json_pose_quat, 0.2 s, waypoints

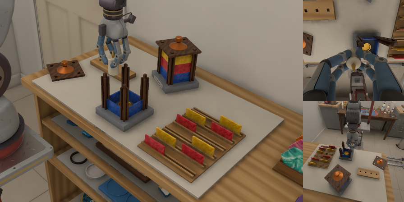R 666 52 1050, 0 0 -100, 0 -100 0, 8, tips 19 -11 145, 18 13 145, -18 16 146, -18 -15 146. Camera -44 -733 1624, 62 54 -57, 68 -73 5
{"arm": {"position": [0.666, 0.052, 1.050], "rotation": [0.002, -1.000, 0.001, -0.001], "gripper": 0.008, "thumb": [0.019, -0.011, 0.145], "index": [0.018, 0.013, 0.145], "middle": [-0.018, 0.016, 0.146], "ring": [-0.018, -0.015, 0.146]}}

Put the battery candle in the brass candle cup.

{"arm": {"position": [0.659, 0.007, 1.047], "rotation": [0.000, -1.000, 0.001, 0.001], "gripper": 0.000, "thumb": [0.019, -0.003, 0.142], "index": [0.018, -0.001, 0.140], "middle": [-0.018, 0.002, 0.140], "ring": [-0.018, 0.001, 0.140]}}
